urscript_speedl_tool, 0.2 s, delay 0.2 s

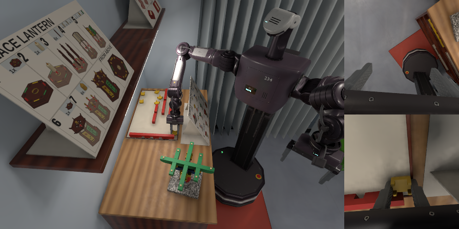R -10 978 839, -4 94 -34, 99 0 -13, 34. L 418 573 322, 0 100 -1, -71 1 70, 110. Base. Camera 1806, -2 69 72, 100 3 0

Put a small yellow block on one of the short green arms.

speedl(in_tool([-0.008, 0.000, -0.019, 0.00, 0.00, 0.00]), a=5) # right
rq_move(255) # right
speedl(in_tool([0.000, 0.000, 0.000, 0.00, 0.00, 0.00]), a=5) # left
rq_move(0) # left
set_base([0.000, 0.000, 0.00])
